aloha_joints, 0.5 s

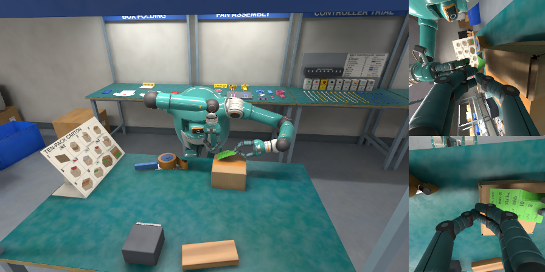R joints 138 19 -80 93 109 -83 7, 342 158 175, 1 1 -100, -11 99 1, 0, tips 0 -3 144, 12 5 146, -12 6 146. L joints -8 68 32 116 -32 75 85, 323 290 163, 8 -97 -23, 20 24 -95, 0, tips 0 5 144, 12 -6 146, -12 -4 146. Torso joints 375. Base. Camera 1312 373 765, -86 -23 -46, -25 97 -1
[-0.141, 1.189, 0.563, 2.029, -0.552, 1.307, 1.478, 0.00, 0.000, 0.005, 0.144, 0.012, -0.006, 0.146, -0.012, -0.004, 0.146, 2.416, 0.327, -1.392, 1.628, 1.897, -1.454, 0.120, 0.00, 0.000, -0.003, 0.144, 0.012, 0.005, 0.146, -0.012, 0.006, 0.146, 0.375, 0.000, 0.000, 0.000]

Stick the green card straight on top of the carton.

[-0.141, 1.189, 0.557, 2.029, -0.556, 1.305, 1.476, 0.00, 0.000, -0.007, 0.138, 0.012, 0.008, 0.139, -0.012, 0.008, 0.140, 2.410, 0.309, -1.403, 1.606, 1.876, -1.445, 0.114, 0.00, 0.000, -0.002, 0.144, 0.012, 0.004, 0.146, -0.012, 0.005, 0.146, 0.375, 0.000, 0.000, 0.000]
